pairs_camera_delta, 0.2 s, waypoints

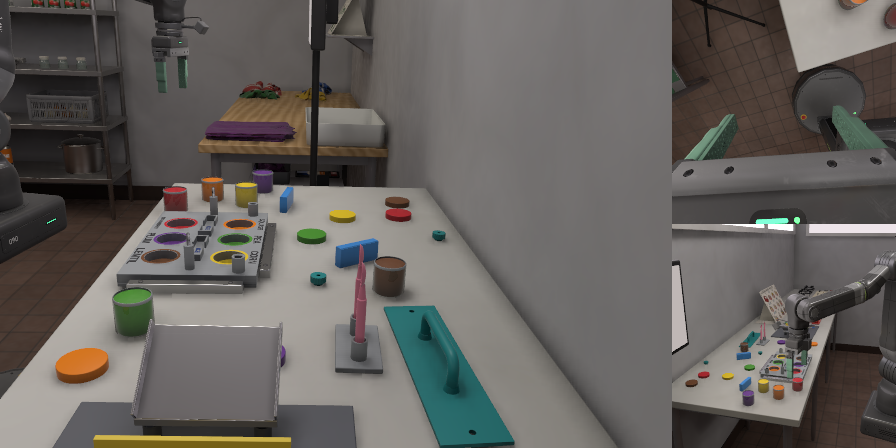R -416 -354 1450, -4 94 33, -16 32 -93, 110. Base. Camera 1268, 4 -94 -33

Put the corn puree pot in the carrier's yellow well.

position x=+0 y=+0 z=+1 | base forward=+43 left=-46 turn_left=+2.1
